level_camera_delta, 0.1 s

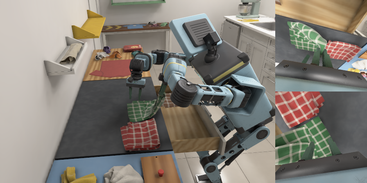R -45 684 1224, -11 98 -18, -98 -7 19, 46. L 115 627 1172, -32 95 -2, 7 1 -100, 10. Base. Camera 1600, -2 46 89, 100 4 0

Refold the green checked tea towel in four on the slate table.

R492514473501484500500 L501501499500500500495 B500500500
